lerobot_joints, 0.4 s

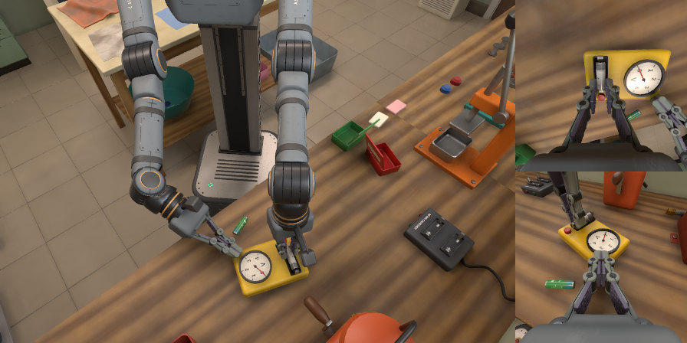R joints 49 -15 31 54 -53 99, 698 121 867, 36 82 -44, 91 -41 0, 0. L joints 61 1 36 -2 -92 22, 689 242 877, 8 4 -100, 40 -92 -1, 13. Torso joints 690. Camera 963 214 1546, -57 -7 -82, -10 100 -2
{"right_j1.pos": 49.2, "right_j2.pos": -14.8, "right_j3.pos": 31.2, "right_j4.pos": 53.7, "right_j5.pos": -53.3, "right_j6.pos": 99.1, "right_grip.pos": 0, "left_j1.pos": 61.4, "left_j2.pos": 1.5, "left_j3.pos": 35.7, "left_j4.pos": -1.7, "left_j5.pos": -92.4, "left_j6.pos": 22.2, "left_grip.pos": 12, "t1.pos": 689.7}

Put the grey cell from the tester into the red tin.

{"right_j1.pos": 49.8, "right_j2.pos": -14.8, "right_j3.pos": 29.7, "right_j4.pos": 53.5, "right_j5.pos": -53.0, "right_j6.pos": 98.9, "right_grip.pos": 0, "left_j1.pos": 43.9, "left_j2.pos": -0.9, "left_j3.pos": 64.4, "left_j4.pos": -8.5, "left_j5.pos": -90.4, "left_j6.pos": 22.6, "left_grip.pos": 0, "t1.pos": 689.2}
